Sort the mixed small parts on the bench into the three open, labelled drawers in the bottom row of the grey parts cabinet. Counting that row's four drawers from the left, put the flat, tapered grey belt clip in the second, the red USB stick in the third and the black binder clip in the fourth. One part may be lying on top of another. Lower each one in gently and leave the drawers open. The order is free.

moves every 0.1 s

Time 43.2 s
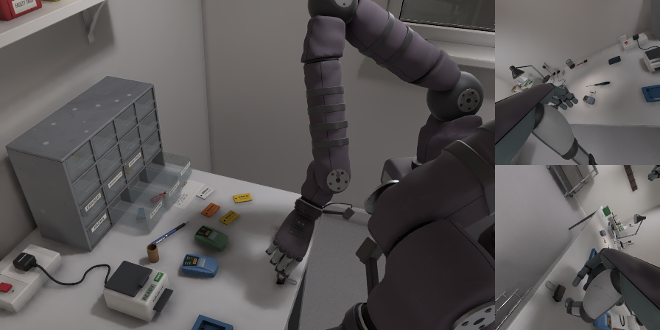C537 R522701417468594511469500405011t515522639i515561640m507535579r491532570l478531562e545564473 L515628306500600500598500518114t515524637i521391641m504391641r487390636l472389618e615531344

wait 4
R500499501
hold
hold
hold
R502511502t500493500i500507500
R503522502499501501500t500492500i500508500
R503528502
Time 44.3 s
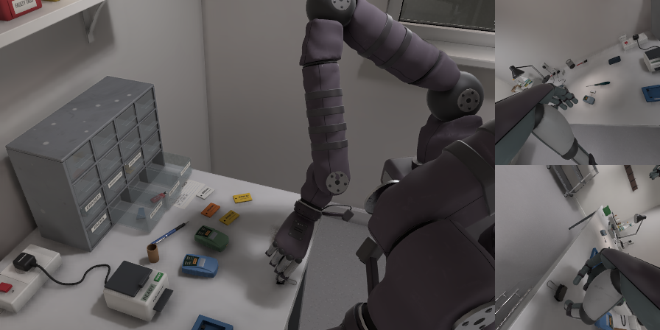C537 R522704418468594511469500405019t515517639i515567640m507535580r491532570l478531562e543566473 L515628306500600500598500518114t515524637i521391641m504391641r487390636l472389618e615531344

R502525501
R502515500500500500500
R501508501
hold
hold
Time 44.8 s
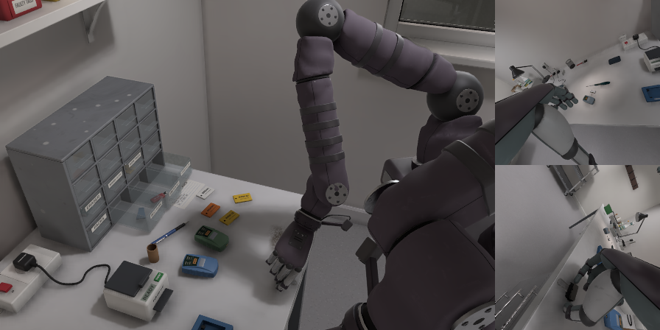C537 R523710418467594511469500405023t515514639i515569640m507535580r491532570l478531562e539573472 L515628306500600500598500518114t515524637i521391641m504391641r487390636l472389618e615531344

hold
Rt500505500i500496500
hold
Rt500505500i500496500
Rt500504500i500496500
Ri500496500
